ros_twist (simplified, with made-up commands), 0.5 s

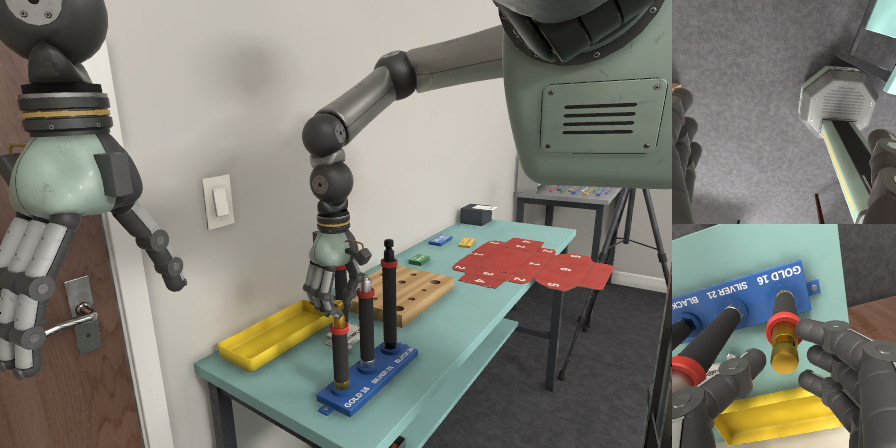R 438 -35 167, 0 -1 -100, 36 93 -1, 31, tips 0 -23 145, 23 18 146, 0 25 147, -23 18 146. L 407 421 368, 0 0 -100, 0 -100 0, 126, tips 0 76 145, 23 -74 147, 0 -74 147, -23 -74 147. Base. Camera 60 624 524, 48 -84 -26, -87 -48 -4

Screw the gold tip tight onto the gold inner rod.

right_twist: {linear: {x: 0.000, y: 0.001, z: 0.000}, angular: {x: -0.01, y: 0.02, z: 2.13}}
right_gripper: {position: 0.030}
right_thumb: {thumb_x: 0.000, thumb_y: 0.000, thumb_z: 0.000}
right_index: {index_x: 0.000, index_y: 0.003, index_z: 0.000}
right_middle: {middle_x: 0.000, middle_y: -0.007, middle_z: -0.001}
right_ring: {ring_x: 0.000, ring_y: 0.004, ring_z: 0.001}
left_twist: {linear: {x: 0.000, y: 0.000, z: 0.000}, angular: {x: 0.00, y: 0.00, z: 0.00}}
left_gripper: {position: 0.126}
left_thumb: {thumb_x: 0.000, thumb_y: 0.000, thumb_z: 0.000}
left_index: {index_x: 0.000, index_y: 0.000, index_z: 0.000}
left_middle: {middle_x: 0.000, middle_y: 0.000, middle_z: 0.000}
left_ring: {ring_x: 0.000, ring_y: 0.000, ring_z: 0.000}
cmd_vel: {linear: {x: 0.000, y: 0.000}, angular: {z: 0.000}}
